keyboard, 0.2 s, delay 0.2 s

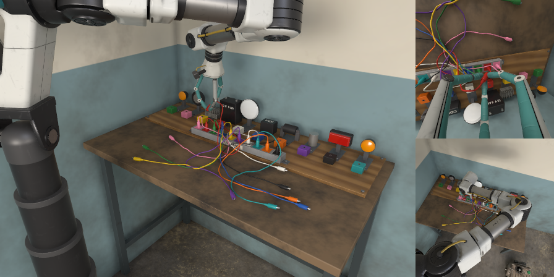R 2 452 1148, -7 97 25, -26 -26 93, 8, tips 0 -10 198, 11 7 199, -8 4 198. Base. Camera 608, -1 46 89, 100 1 0

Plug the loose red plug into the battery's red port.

> d6 r5 w16 i1 q7 l5
